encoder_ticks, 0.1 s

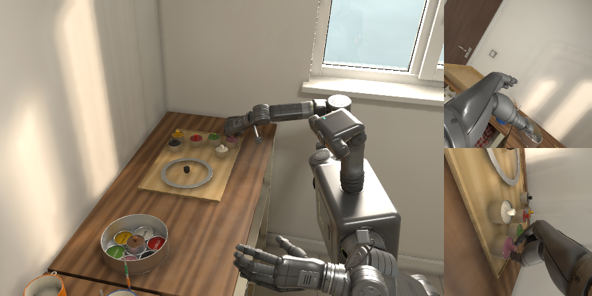R joints 76 117 -72 113 58 -44 0, 347 -668 916, 3 -64 -77, 100 5 0, 6, tips 15 31 125, 16 61 126, 6 43 74, -10 41 66, -21 39 59. L joints 34 60 48 140 83 -76 94, 352 301 1219, 59 -80 -14, -79 -53 -29, 96, tips 15 12 123, 21 -106 124, 4 -106 125, -13 -107 122, -28 -104 102. Torso joints 181. Base. Camera 465 926 1858, -4 -84 -53, -100 4 1
2912,3380,1229,3334,2706,1547,2051,6,15,31,125,16,61,126,6,43,74,-10,41,66,-21,39,59,2440,2731,2596,3635,2988,1184,3122,96,15,12,123,21,-106,124,4,-106,125,-13,-107,122,-28,-104,102,181,0,0,2048

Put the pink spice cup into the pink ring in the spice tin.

2912,3379,1221,3336,2696,1551,2059,0,15,36,125,17,54,126,6,44,74,-10,41,66,-21,39,59,2440,2731,2596,3635,2988,1184,3122,96,15,12,123,21,-106,124,4,-106,125,-13,-107,122,-28,-104,102,181,0,0,2048
